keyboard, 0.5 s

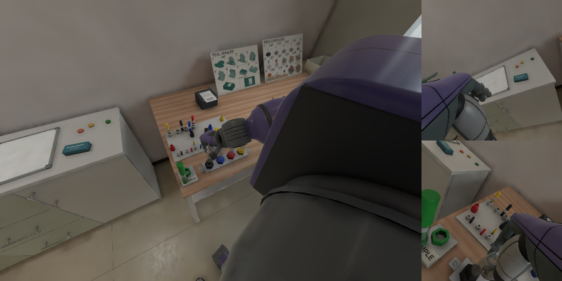R -7 477 333, 1 100 0, -64 0 77, 8, tips 15 30 124, 15 61 125, 6 45 63, -10 43 55. L -468 132 17, 0 100 0, 71 0 -71, 96, tips 15 12 123, 21 -106 124, 4 -106 125, -13 -107 122. Base. Head -45 50. Camera 577, 0 77 64, 100 0 0

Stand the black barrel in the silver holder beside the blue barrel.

R> f12 x8
